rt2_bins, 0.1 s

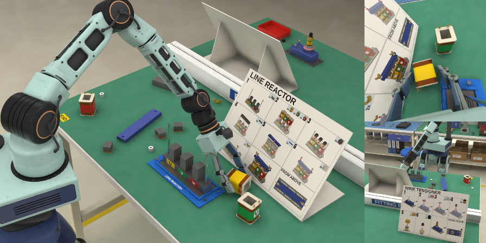R 585 -107 34, 26 -51 -82, -89 -47 1, 74. Base. Camera -105 -1092 1165, 36 71 -61, 89 -45 0

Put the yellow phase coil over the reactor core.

0 128 128 128 128 128 128 188 128 128 128
